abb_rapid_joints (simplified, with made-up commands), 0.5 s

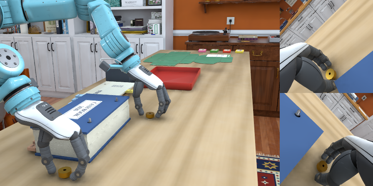R joints 109 41 -119 107 49 -55 84, 565 -188 16, -1 0 -100, 100 1 -1, 37, tips 15 21 124, 24 73 125, 6 72 125. L joints 108 28 -120 86 59 -49 78, 636 162 19, 0 0 -100, -100 -2 0, 36, tips 15 -21 124, 24 -72 125, 6 -73 125. Torso joints 255. Base. Camera 865 -625 309, -30 91 -27, 95 31 -2
T_ROB_R: MoveAbsJ [108.9,40.9,-119.5,106.7,49.3,-55.0,84.1], v10, fine, tool0;
T_ROB_R: g_MoveTo 36.8;
T_ROB_R: Set_thumb [14.9,20.9,124.0];
T_ROB_R: Set_index [24.5,73.0,125.3];
T_ROB_R: Set_middle [5.9,72.4,125.1];
T_ROB_L: MoveAbsJ [108.1,28.5,-120.0,86.3,59.2,-49.0,77.8], v10, fine, tool0;
T_ROB_L: g_MoveTo 36.4;
T_ROB_L: Set_thumb [14.8,-21.2,124.2];
T_ROB_L: Set_index [24.2,-72.2,125.3];
T_ROB_L: Set_middle [6.3,-73.0,125.1];
Set_torso [254.8];
Set_base [0.0,0.0,0.0];

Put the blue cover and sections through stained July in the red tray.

T_ROB_R: MoveAbsJ [110.7,41.3,-119.5,107.5,50.9,-55.5,83.4], v20, fine, tool0;
T_ROB_R: g_MoveTo 54.2;
T_ROB_R: Set_thumb [14.9,13.4,124.0];
T_ROB_R: Set_index [23.5,80.1,125.2];
T_ROB_R: Set_middle [5.9,80.3,125.2];
T_ROB_L: MoveAbsJ [109.7,28.8,-120.2,87.1,60.5,-49.5,77.3], v20, fine, tool0;
T_ROB_L: g_MoveTo 53.3;
T_ROB_L: Set_thumb [14.7,-13.8,124.2];
T_ROB_L: Set_index [24.2,-80.1,125.3];
T_ROB_L: Set_middle [6.3,-80.3,125.1];
Set_torso [253.2];
Set_base [0.0,0.1,0.0];
